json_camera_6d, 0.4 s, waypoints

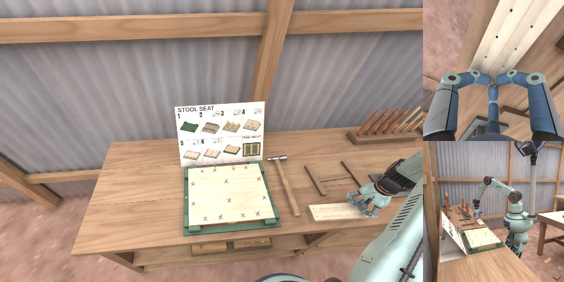R 620 273 777, 0 67 74, -6 -74 67, 12, tips 0 -14 133, 12 7 132, -12 7 133. Base. Head -5 48. Camera 1564, 0 -67 -74
{"arm": {"position": [0.620, 0.273, 0.777], "rotation": [-0.998, 0.047, -0.041, -0.062, -0.742, 0.667], "gripper": 0.012, "thumb": [0.000, -0.014, 0.133], "index": [0.012, 0.007, 0.132], "middle": [-0.012, 0.007, 0.133]}, "base": [0.000, 0.000, 0.000], "head": [-0.086, 0.839]}

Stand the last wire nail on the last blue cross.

{"arm": {"position": [0.619, 0.272, 0.779], "rotation": [-0.998, 0.049, -0.042, -0.064, -0.743, 0.667], "gripper": 0.002, "thumb": [0.000, -0.008, 0.133], "index": [0.008, 0.005, 0.132], "middle": [-0.008, 0.005, 0.133]}, "base": [0.000, 0.000, 0.000], "head": [-0.086, 0.839]}
